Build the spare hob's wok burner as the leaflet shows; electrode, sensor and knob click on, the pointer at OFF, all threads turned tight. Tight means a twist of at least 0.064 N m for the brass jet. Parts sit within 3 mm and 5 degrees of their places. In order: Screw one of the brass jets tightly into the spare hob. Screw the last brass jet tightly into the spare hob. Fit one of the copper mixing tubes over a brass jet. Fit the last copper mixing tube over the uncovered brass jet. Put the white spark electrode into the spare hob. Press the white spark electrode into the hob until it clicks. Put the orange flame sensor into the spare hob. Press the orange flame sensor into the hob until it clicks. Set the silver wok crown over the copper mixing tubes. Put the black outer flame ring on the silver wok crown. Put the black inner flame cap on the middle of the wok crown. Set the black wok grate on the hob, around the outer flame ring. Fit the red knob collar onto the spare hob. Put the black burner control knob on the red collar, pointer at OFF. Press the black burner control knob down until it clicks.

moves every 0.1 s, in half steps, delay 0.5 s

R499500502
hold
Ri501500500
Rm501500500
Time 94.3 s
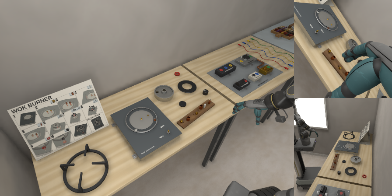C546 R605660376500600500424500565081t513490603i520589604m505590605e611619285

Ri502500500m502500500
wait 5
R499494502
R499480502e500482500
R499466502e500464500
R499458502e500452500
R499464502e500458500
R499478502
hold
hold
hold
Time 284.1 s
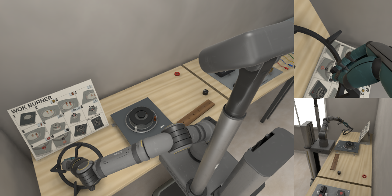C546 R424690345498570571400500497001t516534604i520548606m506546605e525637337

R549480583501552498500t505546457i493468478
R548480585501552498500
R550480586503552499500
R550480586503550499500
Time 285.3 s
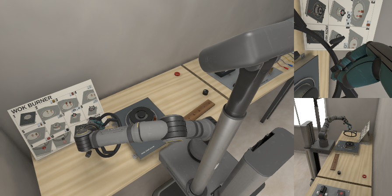C546 R449682383552569551431500572000t517535603i520549606m505545605e522635345

R552482586501550498500t503546459
R553484585501550498500
R553488585501548498500
R553490585501548498500
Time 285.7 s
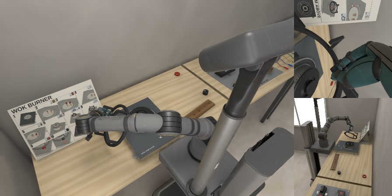C546 R457679397565568533455500589000t517535604i520549606m505545605e518636351

R550492581501546498500
R546492572501542498500
R535494556501532498500
R526494539500522500500
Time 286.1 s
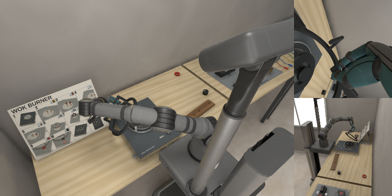C546 R466677411573567513483500598000t517534604i521549606m505545605e514639359

R514494522500512500500t502546459m497476482
R508494511
hold
hold
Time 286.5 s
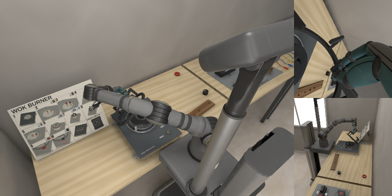C546 R474677424574566493510500600000t517535604i521549606m505545605e511643370

hold
hold
hold
R503494499
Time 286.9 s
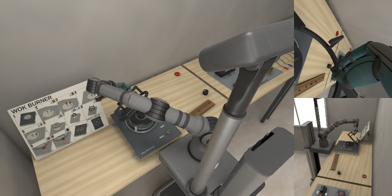C546 R477676429573566485520500598000t517534604i521549606m506546605e510645375

hold
hold
hold
R500500500498498499500
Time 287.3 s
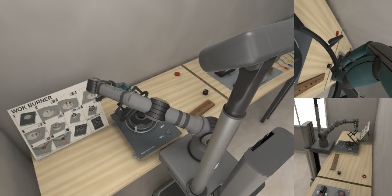C546 R478677429574566485520500598000t516534603i521549606m506546605e510645375

R498504499496494500500
R496512500493492501500
R494516499492490503500
R500518500493492506500
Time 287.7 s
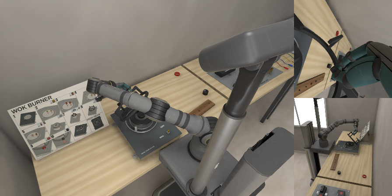C546 R478677429574566485520500598000t516534603i521549606m506546605e510645375

R508516497498494510500
R527516495502498519500
R546516491506500529500
R561520487508500539500
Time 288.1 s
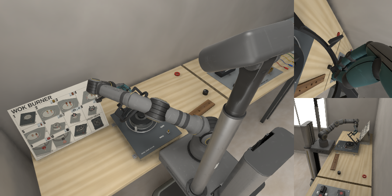C546 R477678429574566486517502598000t516535603i521549606m506546605e510645374

R569528486510500545500
R570534487509500546500
R568538488509500546500
R565542489509500546500
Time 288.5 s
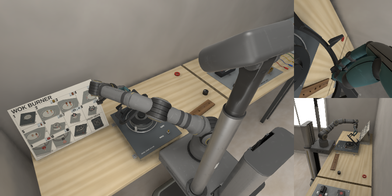C546 R478682428571569487513505599000t516534603i521549606m506546605e512641371

R559544488508500544500
R548538492507500537500
R535530492504500529500
R520516496
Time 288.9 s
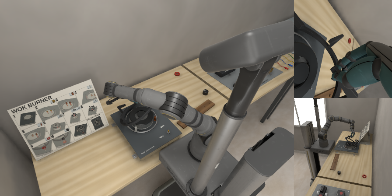C546 R488687426553584491512503599000t516534603i521549606m506546605e526625363

hold
hold
R501496503
hold
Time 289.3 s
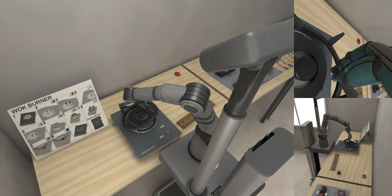C546 R497695424529596496512501599000t516534604i520548606m506546605e542615362

hold
hold
hold
R498496504
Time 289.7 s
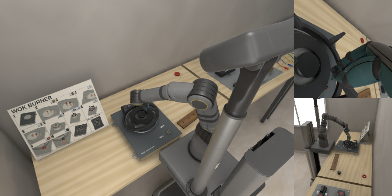C546 R499698424523597497512500599000t516534604i520548606m506546605e547613363

hold
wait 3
R504504495505502504500
R511514492508502511500
R517522488512502517500
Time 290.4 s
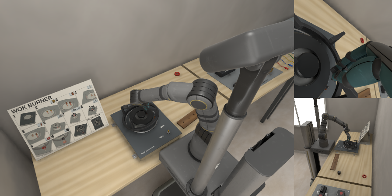C546 R499698424523597497512500599000t516534604i520548606m506546605e546613363

R521526488510502520500
R520526490509502519500
R519524493507500519500t503547459m497476483
R517522497506500516500
R515520496506500516500e516496503
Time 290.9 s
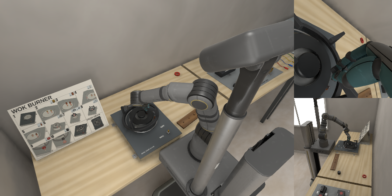C546 R500699423521598499512498599000t516534604i520548606m506546605e547612363

R512518497503500512500e511498501
R511514496502498510500e509500500
R508510502501494507500e511498510
R506504507501488503500e516496518
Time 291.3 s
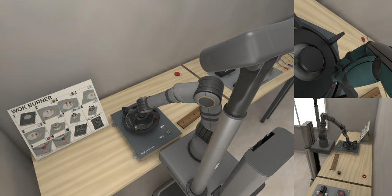C546 R502704422510599505514494599000t515534604i520548606m506546605e553611364

R506504510500482500500e522496528
R505502513500478500500e528496535
R505502513500478500500e531498537
R505502513498482499500e529500538
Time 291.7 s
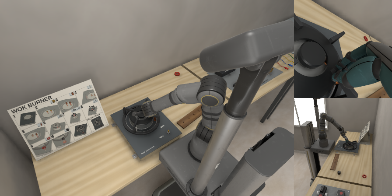C546 R504708421502600507514492599000t515534604i520548606m505546605e555610365

R506502512498488499500t503548458m497479485e517502526
R505502509500496500500e506500510
R506502507500502500500e494502493
R504502506e488502488
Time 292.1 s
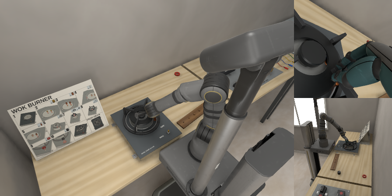C546 R505708422499600508505492600000t516533604i520548606m505545605e558609368

Re489502490
R503502504500502500500
hold
hold
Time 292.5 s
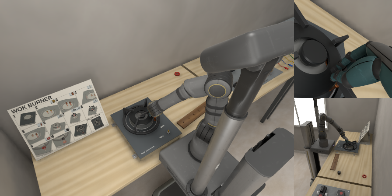C546 R505708422499600508498492600000t517533604i520547606m506543604e562609373

hold
R501506503t500544467i494475485m498484489
Rt497516493i498491496m499494497
Rt500499500i500501500m501500500
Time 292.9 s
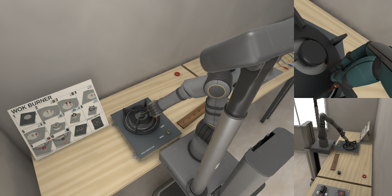C546 R505708423499600508499492600000t517533604i520547606m506544605e562609373

Rt501498500m500501500
Rt501499500i500501500m500501500
R501500503t500499500i500502500m500502500
R501490503t499495500i500505500m500505500
R502480501t497489500i500510500m500511500
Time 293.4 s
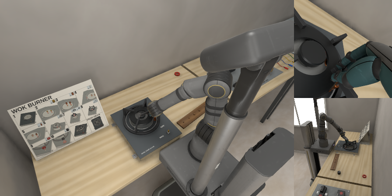C546 R505708423498600508499492600001t516533604i520548606m505545605e561609372

R498470495498500499500t497491500i500507500
R495466482t497495500i500503500
R488472464496502498500t498499500
R481484447494502499500
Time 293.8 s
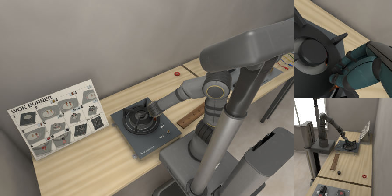C546 R505709423499600508500492600006t517530605i520550606m506547605e561609372

R478494434492504498500
R476498429492502498500
R476500429492504498500
R478502434492502498500
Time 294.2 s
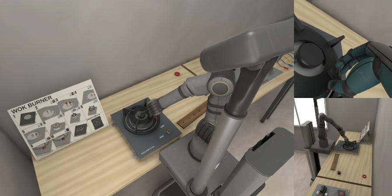C546 R505705422499600508500492600025t514520605i520558606m506557605e566609376

R482512449494502499500
R489522468
R493530486
R498534495497500501500
